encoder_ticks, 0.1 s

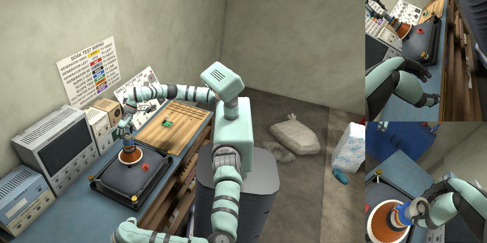R joints 91 28 -46 84 104 -94 39, 530 69 1085, 1 1 -100, 50 87 1, 35, tips 13 14 104, 20 62 105, 6 62 105. L joints -9 88 17 96 150 -90 -43, 378 465 953, -1 0 -100, -37 93 0, 36, tips 13 -15 104, 20 -63 106, 6 -64 105. Torso joints 222. Base. Camera 133 874 1868, 12 -77 -63, -99 -16 0
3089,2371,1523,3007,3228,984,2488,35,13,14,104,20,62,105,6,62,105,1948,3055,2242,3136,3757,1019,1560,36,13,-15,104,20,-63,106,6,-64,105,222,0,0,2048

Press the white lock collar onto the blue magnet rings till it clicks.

3073,2369,1519,3016,3212,995,2486,20,17,48,92,18,44,100,5,45,99,1948,3055,2243,3136,3757,1019,1560,36,13,-15,104,20,-63,106,5,-64,105,222,0,0,2048
